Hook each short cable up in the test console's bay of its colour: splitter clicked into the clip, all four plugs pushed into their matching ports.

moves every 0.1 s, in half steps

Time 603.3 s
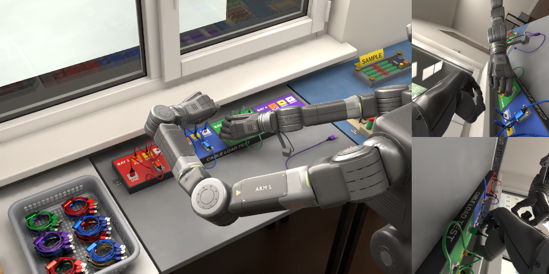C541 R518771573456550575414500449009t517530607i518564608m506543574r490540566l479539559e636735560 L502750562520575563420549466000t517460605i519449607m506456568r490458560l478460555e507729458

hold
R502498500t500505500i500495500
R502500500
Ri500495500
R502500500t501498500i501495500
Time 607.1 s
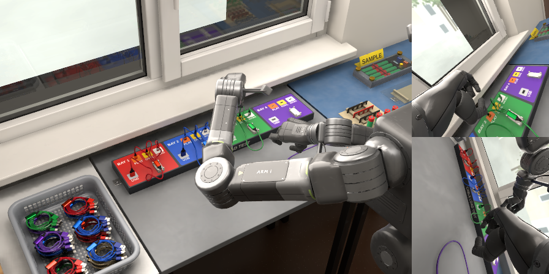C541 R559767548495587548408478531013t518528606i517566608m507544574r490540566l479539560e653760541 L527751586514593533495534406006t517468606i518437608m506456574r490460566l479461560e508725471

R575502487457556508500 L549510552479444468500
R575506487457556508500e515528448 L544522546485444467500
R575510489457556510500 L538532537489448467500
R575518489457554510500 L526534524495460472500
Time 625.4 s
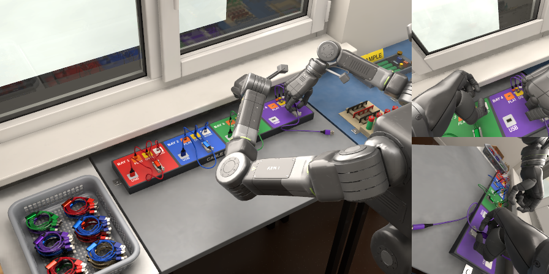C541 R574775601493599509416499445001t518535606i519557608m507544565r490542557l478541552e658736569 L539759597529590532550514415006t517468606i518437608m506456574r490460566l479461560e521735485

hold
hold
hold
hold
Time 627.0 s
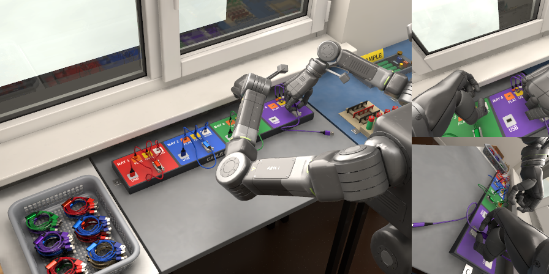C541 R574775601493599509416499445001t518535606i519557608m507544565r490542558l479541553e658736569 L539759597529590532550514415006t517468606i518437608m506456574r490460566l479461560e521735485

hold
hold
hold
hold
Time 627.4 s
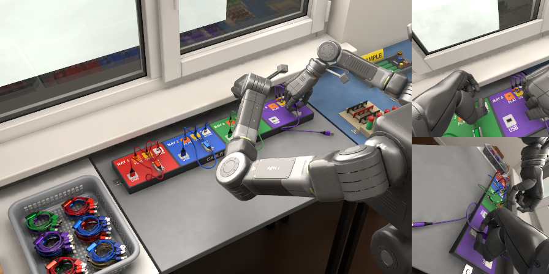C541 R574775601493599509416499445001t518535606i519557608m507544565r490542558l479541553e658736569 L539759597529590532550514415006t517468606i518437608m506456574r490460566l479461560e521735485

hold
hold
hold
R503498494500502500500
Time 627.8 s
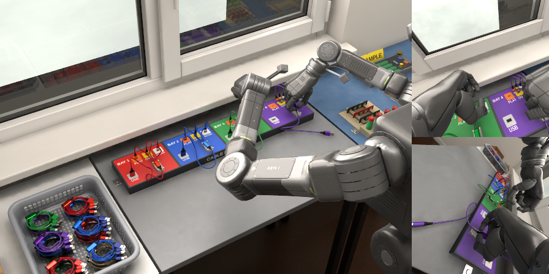C541 R574775601493599509416499445001t518535606i519557608m507544565r490542558l479541553e658736569 L539759597529590532550514415006t517468606i518437608m506456574r490460566l479461560e521735485

R505498487500506500500
R506500483500506500500
R506500483500506500500
R505500489
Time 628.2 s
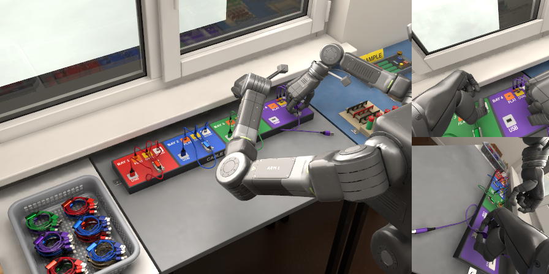C541 R575775599493599510414499449001t518535606i519557608m507544565r490542558l479541553e661738568 L539759597529590532550514415006t517468606i518437608m506456574r490460566l479461560e521735485

R503500494
hold
hold
hold
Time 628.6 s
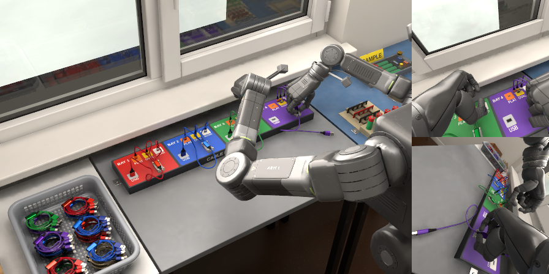C541 R576775598493599510414499449001t518535606i519557608m507544565r490542558l479541553e662738568 L539759597529590532550514415006t517468606i518437608m506456574r490460566l479461560e521735485

hold
R502500500494500497500
R500502500487500493500
R498502500485500491500
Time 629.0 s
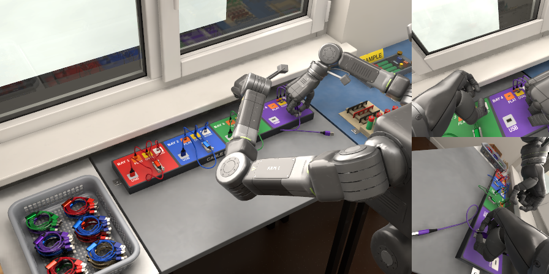C541 R576776598496600504414499449000t518535606i519556608m507544565r490542558l479541553e660737568 L539759597529590532550514415006t517468606i518437608m506456574r490460566l479461560e521735485

R498500500485500491500
R500500500489500493500
R502502498
hold
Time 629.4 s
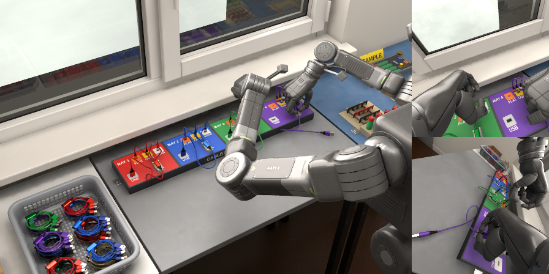C541 R576776598500600497414499449000t518535606i519555607m507544565r490542558l479541553e656735569 L539759597529590532550514415006t517468606i518437608m506456574r490460566l479461560e521735485

hold
Rt500503499
hold
hold
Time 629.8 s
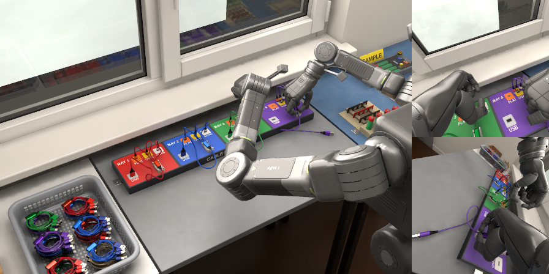C541 R576776598500600498414499449000t518536606i519556607m507544565r490542558l479541553e656735569 L539759597529590532550514415006t517468606i518437608m506456574r490460566l479461560e521735485

R502498498
R502498496
R501498494
R501500494
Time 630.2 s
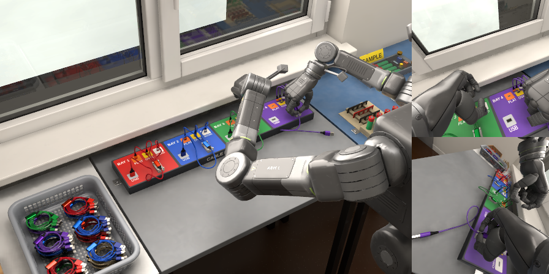C541 R576776598500600498414499449000t518536606i519556607m507544565r490542558l479541553e656735569 L539759597529590532550514415006t517468606i518437608m506456574r490460566l479461560e521735485

hold
Rt500504499i500497499
R502500498t500504498i500496498r500500499l500500499
Rt501505498i501495498m500501499r500501498
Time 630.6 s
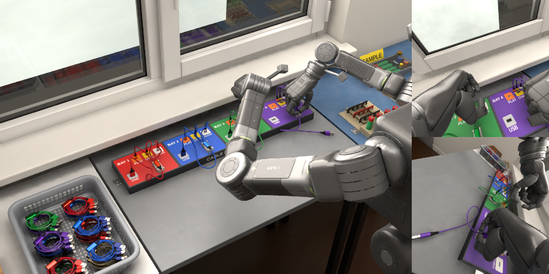C541 R576776597500600498414499449000t518536606i519556607m507544565r490542558l478541553e656735569 L539759597529590532550514415006t517468606i518437608m506456574r490460566l479461560e521735485

Rt501506497m500501498l500500498
Rt501507497i501494497
R502498498t501506497i501495497m499500500
Rt500501499i500501499m500499504r500499502l501499503
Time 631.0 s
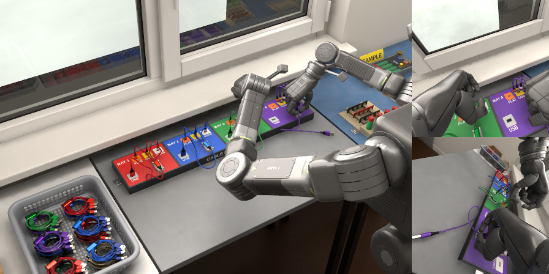C541 R576776597500600498414499449000t518537606i519554606m506545563r490543556l478541551e656736569 L539759597529590532550514415006t517468606i518437608m506456574r490460566l479461560e521735485

R500496498t500495500i499508501m500497506r500498507l501498507
Rt499492502i498511502m500497507r500498506l500499505
R500494498m500500507l500499503
Rt500496500m500501505r500500502l500500502
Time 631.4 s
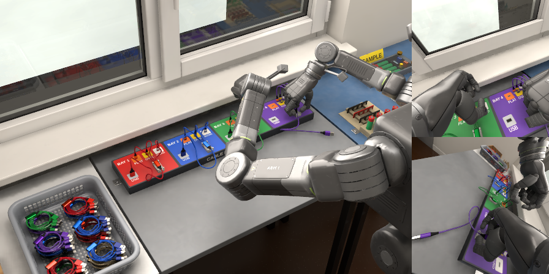C541 R576776597500600498414499449008t517530607i518564608m506543572r490541562l478539557e656735569 L539759597529590532550514415006t517468606i518437608m506456574r490460566l479461560e521735485

R500492500503500506500r500500502
R500488504503498516500
R501486506506498524500r500500502l500500502
R499486508507498528500
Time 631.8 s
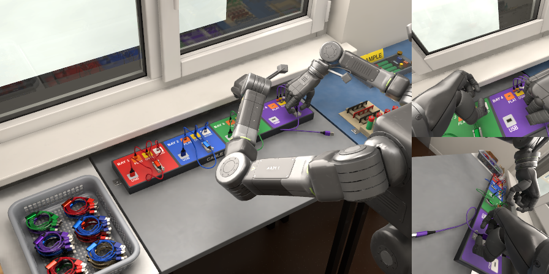C541 R575774599489599501415491448010t518530606i517565608m507543574r490541565l478539559e659737568 L539759597529590532550514415006t517468606i518437608m506456574r490460566l479461560e521735485

R499488508507498528500
R496490504506498524500
R498494502504500518500t500500501r500499501
hold
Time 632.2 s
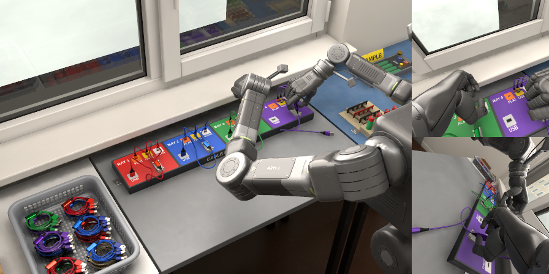C541 R574772600474596504417480447010t518530606i517565608m507543574r490540566l478539560e664741566 L539759597529590532550514415006t517468606i518437608m506456574r490460566l479461560e521735485

R502498500
hold
hold
hold
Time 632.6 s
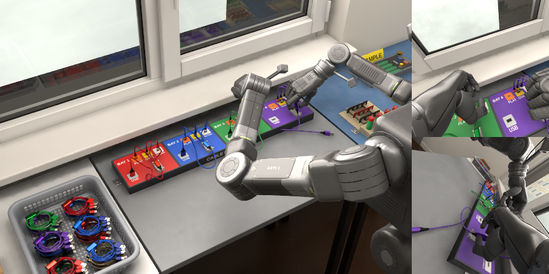C541 R574772600474596504417479447010t518530607i517565608m507543574r490540566l478539560e664741566 L539759597529590532550514415006t517468606i518437608m506456574r490460566l479461560e521735485

R500500500514504499500
R498502500526508498500
R498504500532510499500
R498504500532510499500
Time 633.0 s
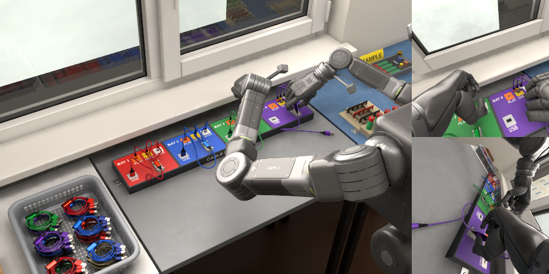C541 R574773601475594522414490449010t518530607i517565608m507543574r490540566l478539560e667743565 L539759597529590532550514415006t517468606i518437608m506456574r490460566l479461560e521735485

R498504502532510499500
R498504500530510499500e520508496
R500502500520508500500
hold
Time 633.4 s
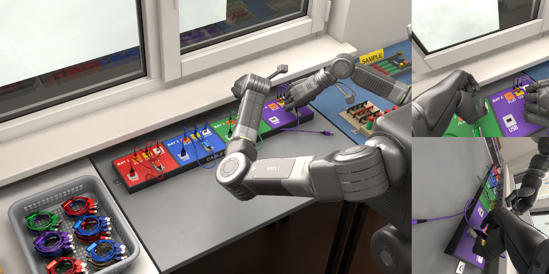C541 R573774602478589539411499454010t518530607i517565608m507543574r490540566l478539560e671745564 L539759597529590532550514415006t517468606i518437608m506456574r490460566l479461560e521735485

R500498498502500500500
hold
hold
hold
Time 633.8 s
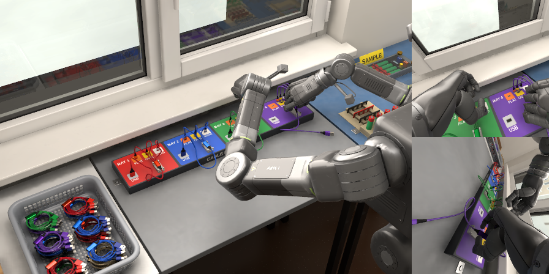C541 R573774602478589540412499453010t518530607i517565608m507543574r490540566l478539560e671745564 L539759597529590532550514415006t517468606i518437608m506456574r490460566l479461560e521735485

hold
hold
hold
hold
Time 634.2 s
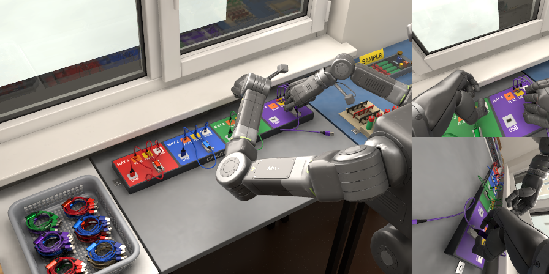C541 R573774602478589540412499453010t518530607i517565608m507543574r490540566l478539560e671745564 L539759597529590532550514415006t517468606i518437608m506456574r490460566l479461560e521735485

hold
hold
R500496500504504502500
R498496500511506505500
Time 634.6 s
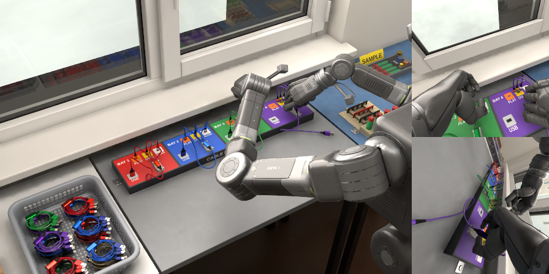C541 R573774603478588542411499455010t518530607i517565608m507543574r490540566l478539560e672745564 L539759597529590532550514415006t517468606i518437608m506456574r490460566l479461560e521735485

R498496500513506507500
R498496500513506507500
R498496500
R500498498504502502500
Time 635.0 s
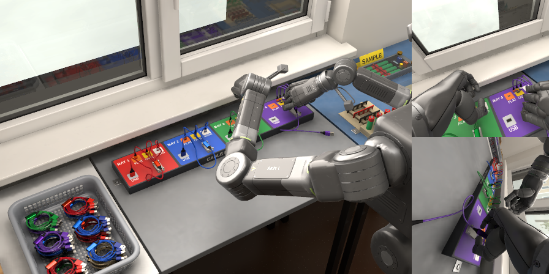C541 R573773603476584549409499458010t518530607i517565608m507543574r490540566l478539560e673747562 L539759597529590532550514415006t517468606i518437608m506456574r490460566l479461560e521735485

hold
hold
hold
R500496498t500505500i501495500
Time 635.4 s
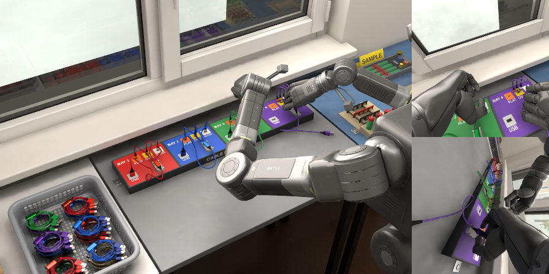C541 R572773603476584549409499458010t518530607i517565608m507543574r490540566l478539560e674747562 L539759597529590532550514415006t517468606i518437608m506456574r490460566l479461560e521735485

R500494496
Ri501495500
R500496498i501494500
Rt500498499i500498499r500500499l501500499
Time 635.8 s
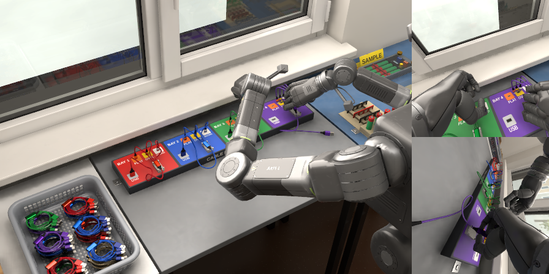C541 R572773603476584549409499458003t518533607i519559609m507543574r490540566l478539560e673747562 L539759597529590532550514415006t517468606i518437608m506456574r490460566l479461560e521735485

Rt500501497i500496497m500500498r500500497l501500497
Rm500500497
Rt501505498i501496498m500500497r500500497
Rm500500497r500500497l500500497
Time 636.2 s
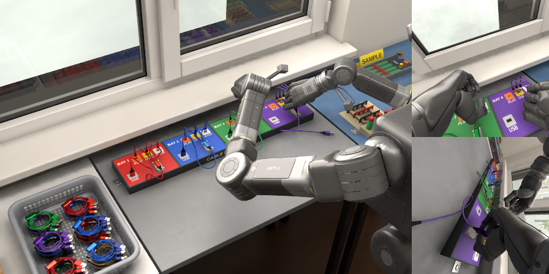C541 R572773603476584549409499458002t518534605i519558607m507543571r490540563l479539557e673747562 L539759597529590532550514415006t517468606i518437608m506456574r490460566l479461560e521735485

Rt500503500m500500497r500500497
Rm500500497r500500497
R502500498494500497500t500503499i500496499m500500497r500500497l500501498
R502500500483498490500
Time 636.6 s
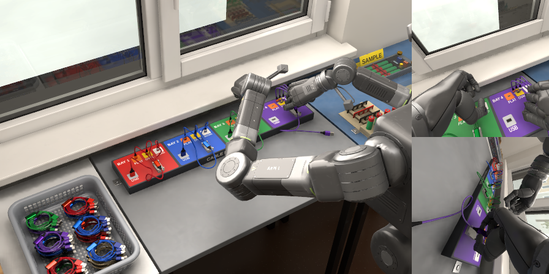C541 R573773603478586546409499458002t518534606i518558608m507543567r491540559l479540554e673747562 L539759597529590532550514415006t517468606i518437608m506456574r490460566l479461560e521735485

R502502500476494484500t500504499m500500497r500501498l500501498
R502502500474494482500
R502502498474494482500
R504502498472494483500m500501499r499501499l500501499
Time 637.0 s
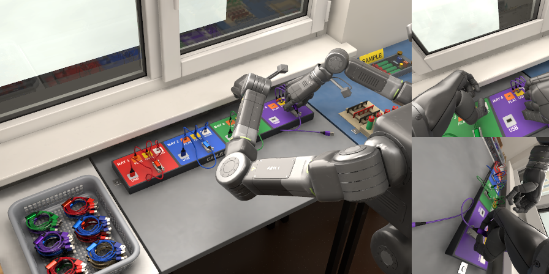C541 R573775602487595529411502454002t517534606i518558608m507543565r491540558l479541552e667742566 L539759597529590532550514415006t517468606i518437608m506456574r490460566l479461560e521735485

R502502498472494483500t501502499i501497499r499502499
R502502500474496482500m500501501r499501501l500500501
R502502500474496484500m500500503
R504504500474494484500t500502499r500500502l501499502
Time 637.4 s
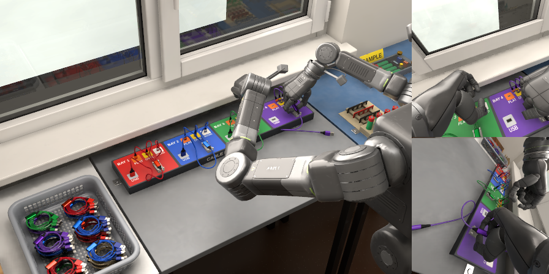C541 R574776602498600509413503450003t518534606i519558608m507544566r490542559l478541553e658736569 L539759597529590532550514415006t517468606i518437608m506456574r490460566l479461560e521735485

R502502500481496488500r500500502
R502500498491498493500
R502498498
R502496498500500500500
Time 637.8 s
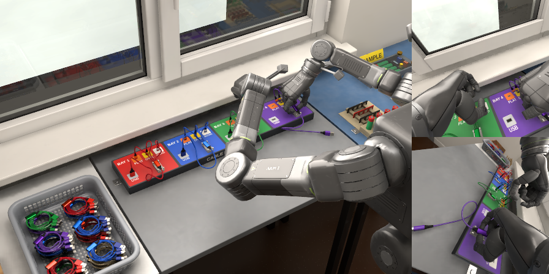C541 R574776601503600503414504448003t518534606i519558608m507544567r490541560l479540554e653733570 L539759597529590532550514415006t517468606i518437608m506456574r490460566l479461560e521735485

hold
hold
R500500498506504503500
R502500498513506509500
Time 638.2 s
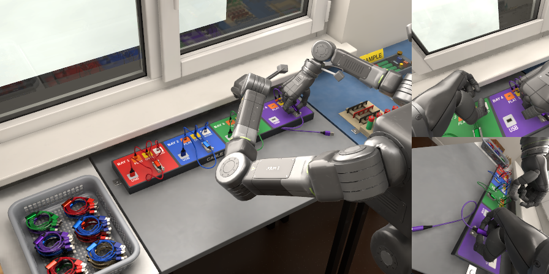C541 R574776601501600506413504450003t518534606i519558608m507544567r490541560l479540554e654734569 L539759597529590532550514415006t517468606i518437608m506456574r490460566l479461560e521735485

R504502498513506509500
R502502500511504505500
R500502498
hold
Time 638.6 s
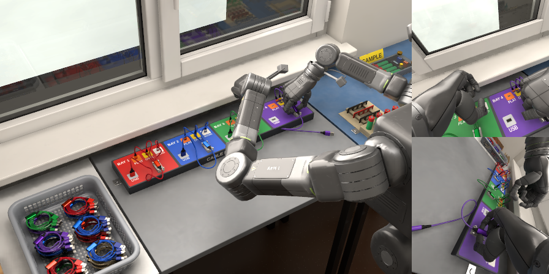C541 R574777602498599512412504452003t518534606i519558608m507544567r490541560l479540554e658737568 L539759597529590532550514415006t517468606i518437608m506456574r490460566l479461560e521735485

hold
hold
R502498500m500500502r500500501l500500501
Rt500500499i499500499m500499504r500500502l501499502
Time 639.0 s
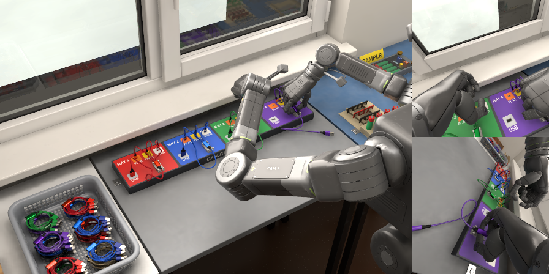C541 R574777602498599511412504452003t518534606i519558608m507544568r490541561l479540555e658737568 L539759597529590532550514415006t517468606i518437608m506456574r490460566l479461560e521735485

R500496500t500498500i499503499m500499505r500501503l500499504
R500494500500500504500i499504500m500500505r500501503l500499504
R502486498497496514500t500498501i500504500m499500504r500500502
R504480496492492525500m499500503r500500502
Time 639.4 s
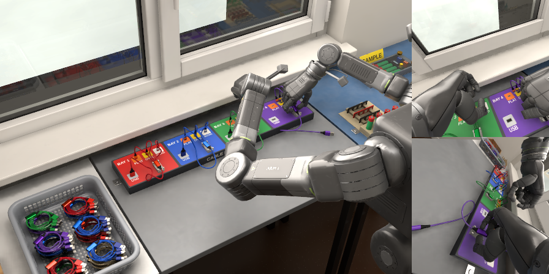C541 R574775602492599510413498451007t518532606i518563608m506543574r490542564l478539559e659737568 L539759597529590532550514415006t517468606i518437608m506456574r490460566l479461560e521735485

R503476494491490533500i500501500r500499501
R503480494491492531500r500499501
R502486498494494521500r500499501
hold
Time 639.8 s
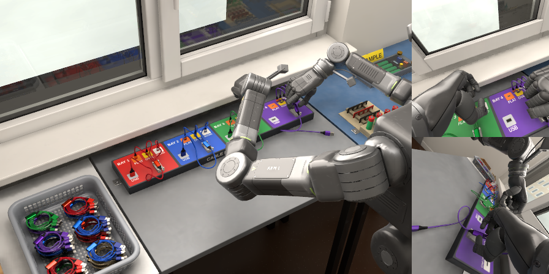C541 R574772601473596504418479447007t518531607i518563608m506543575r490541565l478539559e663741567 L539759597529590532550514415006t517468606i518437608m506456574r490460566l479461560e521735485

Rr500499501
hold
hold
hold
